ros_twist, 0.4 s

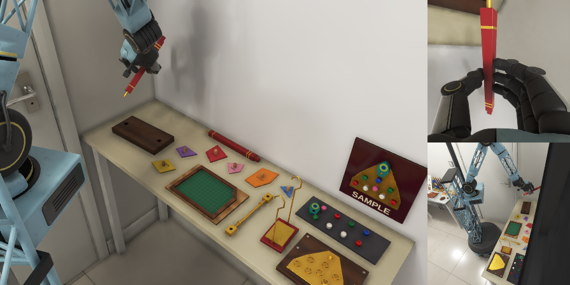R 745 -1 1055, 64 39 -66, -2 87 49, 13, tips 0 -39 180, 30 -3 168, 0 -3 169, -30 -3 169. Camera -355 -544 1635, 77 19 -61, 25 -97 1

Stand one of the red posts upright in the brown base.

twist: {linear: {x: -0.017, y: 0.022, z: 0.013}, angular: {x: 0.73, y: 0.21, z: -0.21}}
gripper: {position: 0.000}
thumb: {thumb_x: 0.000, thumb_y: 0.000, thumb_z: 0.000}
index: {index_x: 0.000, index_y: 0.000, index_z: 0.000}
middle: {middle_x: 0.000, middle_y: 0.000, middle_z: 0.000}
ring: {ring_x: 0.000, ring_y: 0.000, ring_z: 0.000}
